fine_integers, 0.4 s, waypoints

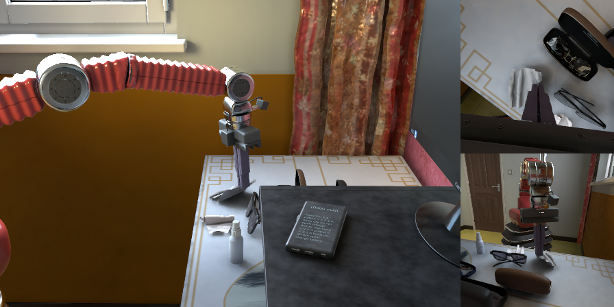R 345 743 809, 3 8 -100, 97 -25 1, 2. Camera 1230 -202 1441, -65 65 -39, 71 70 -1
34471,74262,80884,-24409,-18940,-1142,167

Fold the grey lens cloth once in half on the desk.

35907,73913,79765,-24421,-18939,-1196,0
